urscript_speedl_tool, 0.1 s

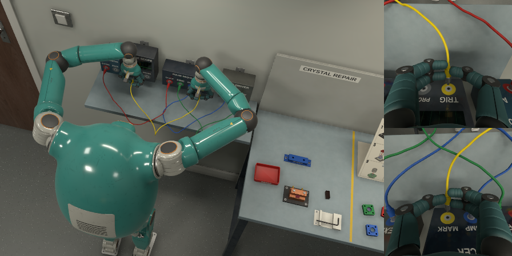R 123 1558 1128, -1 100 1, -98 -1 20, 3, tips 0 -11 128, 12 7 130, -12 9 131. L -185 1557 1199, 1 100 3, -96 0 27, 3, tips 0 10 128, 12 -8 129, -12 -10 130. Base. Camera 1650, 5 85 53, 100 -6 0

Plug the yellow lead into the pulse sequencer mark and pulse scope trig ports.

speedl(in_tool([0.000, 0.000, 0.000, 0.00, 0.00, 0.00]), a=5) # right
rq_move(255) # right
set_thumb([0.000, 0.000, 0.000]) # right
set_index([0.000, 0.000, 0.000]) # right
set_middle([0.000, 0.000, 0.000]) # right
speedl(in_tool([-0.002, 0.002, 0.007, 0.00, 0.00, 0.00]), a=5) # left
rq_move(255) # left
set_thumb([0.000, 0.000, 0.000]) # left
set_index([0.000, 0.000, 0.000]) # left
set_middle([0.000, 0.000, 0.000]) # left
set_base([0.000, 0.000, 0.00])
